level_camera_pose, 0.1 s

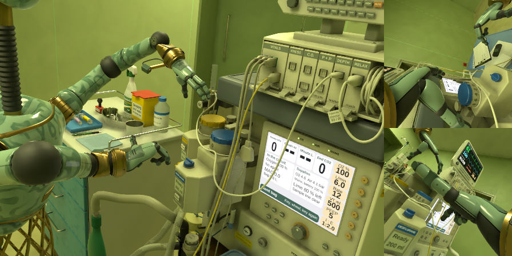R -30 399 774, 68 60 42, 64 -77 7, 10, tips 104 15 35, 18 41 103, 4 34 54. L 33 277 954, 47 88 0, -44 23 87, 81, tips 13 22 97, 18 -100 97, 3 -101 99. Camera 1571, 3 36 93, 100 -8 0
R493600444568560542564423507010t500500500i500500500m500500500 L508569488547588500456523587081t500500500i500500500m500500500

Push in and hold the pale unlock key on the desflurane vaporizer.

R493610447573548549552415506010 L513574486554584496472522593081
